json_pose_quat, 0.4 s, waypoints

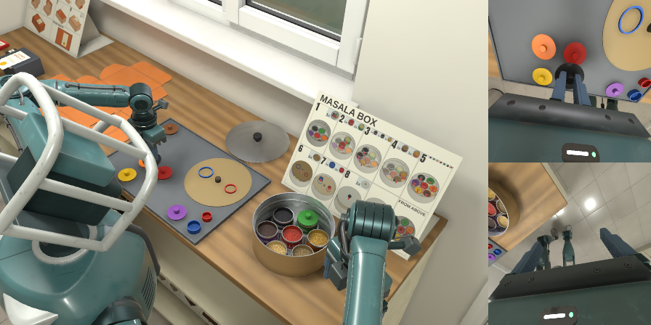R 442 -237 290, 0 0 -100, 0 -100 0, 110. L 283 482 98, 0 0 -100, 37 -93 0, 15. Base. Camera 86 -553 1035, 31 65 -69, 90 -43 0
{"right": {"position": [0.442, -0.237, 0.290], "rotation": [0.000, -1.000, 0.001, 0.000], "gripper": 0.110}, "left": {"position": [0.283, 0.482, 0.098], "rotation": [0.001, 0.982, 0.186, 0.001], "gripper": 0.015}, "base": [0.000, 0.000, 0.000]}

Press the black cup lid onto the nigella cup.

{"right": {"position": [0.442, -0.238, 0.290]}, "left": {"position": [0.374, 0.370, 0.111], "rotation": [0.003, 0.982, 0.186, 0.001], "gripper": 0.000}}
